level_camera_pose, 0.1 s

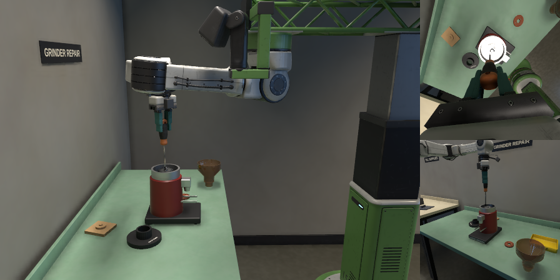R -176 261 1253, 0 100 0, 70 0 71, 31. Base. Camera 640, 0 24 97, 100 0 0
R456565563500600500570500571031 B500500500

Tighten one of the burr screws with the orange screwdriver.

R456564563500600500548500588021
